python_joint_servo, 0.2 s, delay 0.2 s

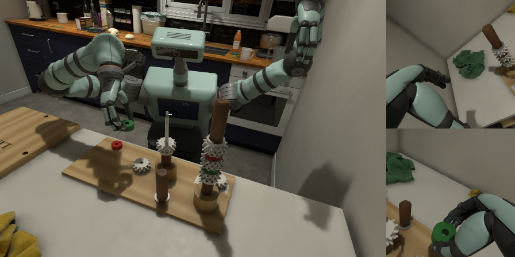R joints 119 64 -47 106 117 -111 125, 573 -84 1065, 7 44 -89, 98 -18 -1, 29, tips 12 16 104, 17 58 105, 3 58 105. L joints 165 76 -77 67 160 -152 91, 493 307 1259, 0 0 -100, -100 0 0, 81, tips 13 10 103, 18 -89 104, 3 -90 105. Torso joints 73. Base. Camera 1020 103 1360, -84 -2 -54, -8 99 8
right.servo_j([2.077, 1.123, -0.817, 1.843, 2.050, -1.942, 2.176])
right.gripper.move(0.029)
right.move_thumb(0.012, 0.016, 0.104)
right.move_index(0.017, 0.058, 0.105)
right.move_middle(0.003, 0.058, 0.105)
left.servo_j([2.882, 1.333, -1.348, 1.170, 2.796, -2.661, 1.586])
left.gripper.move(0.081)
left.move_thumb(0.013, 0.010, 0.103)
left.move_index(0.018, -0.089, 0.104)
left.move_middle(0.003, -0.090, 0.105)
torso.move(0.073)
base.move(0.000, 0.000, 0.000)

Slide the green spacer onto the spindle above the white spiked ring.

right.servo_j([2.278, 0.920, -0.876, 1.625, 2.100, -2.052, 2.256])
right.gripper.move(0.015)
right.move_thumb(0.014, 0.033, 0.100)
right.move_index(0.017, 0.046, 0.102)
right.move_middle(0.004, 0.054, 0.103)
left.servo_j([2.879, 1.334, -1.347, 1.172, 2.795, -2.658, 1.586])
